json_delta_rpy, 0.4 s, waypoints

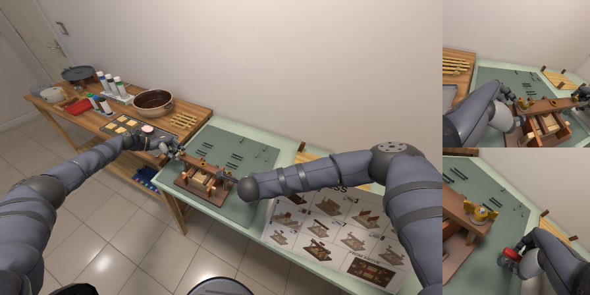R 477 -72 903, 0 0 -100, 92 -38 0, 8, tips 15 30 124, 15 62 126, 6 43 74, -10 40 66, -22 39 59. L 595 236 957, -31 -76 -57, -92 39 -1, 15, tips 16 -26 124, 16 -67 125, 7 -45 63, -10 -42 56, -22 -42 51. Base. Camera 128 8 1515, 69 7 -72, 10 -99 0

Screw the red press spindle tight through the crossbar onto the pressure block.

{"right": {"position": {"x": 1.0, "y": 0.2, "z": -0.2}, "grip": 0.04, "thumb": {"thumb_x": 0.2, "thumb_y": 2.7, "thumb_z": 0.5}, "index": {"index_x": 1.0, "index_y": -5.0, "index_z": 0.0}, "middle": {"middle_x": -0.1, "middle_y": 0.0, "middle_z": 0.1}, "ring": {"ring_x": 0.0, "ring_y": 0.0, "ring_z": 0.3}, "little": {"little_x": 0.3, "little_y": 0.2, "little_z": -0.2}}, "left": {"position": {"x": -0.8, "y": 0.0, "z": -6.3}, "rotation": {"roll": 0.4, "pitch": 0.3, "yaw": 0.0}, "grip": 0.00, "thumb": {"thumb_x": 0.7, "thumb_y": -28.9, "thumb_z": -10.0}, "index": {"index_x": 3.7, "index_y": 26.0, "index_z": -10.0}, "middle": {"middle_x": 0.0, "middle_y": -0.1, "middle_z": 0.0}, "ring": {"ring_x": -0.1, "ring_y": -0.2, "ring_z": -0.1}, "little": {"little_x": 0.3, "little_y": 0.0, "little_z": 0.0}}}
